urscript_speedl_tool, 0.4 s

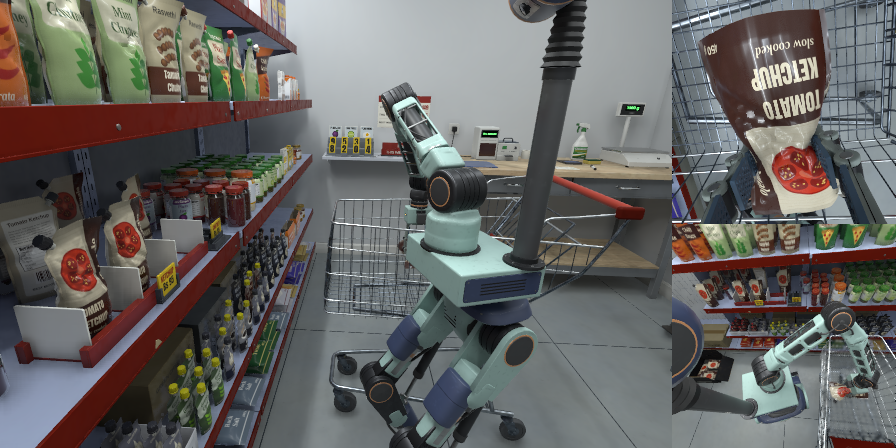R 317 564 1347, 0 100 -6, 100 0 7, 57. Base. Camera 1317, 1 32 95, 100 -2 0

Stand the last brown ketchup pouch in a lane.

speedl(in_tool([-0.002, 0.001, -0.299, 0.00, 0.00, 0.00]), a=5)
rq_move(156)
set_base([0.000, 0.000, 0.000])
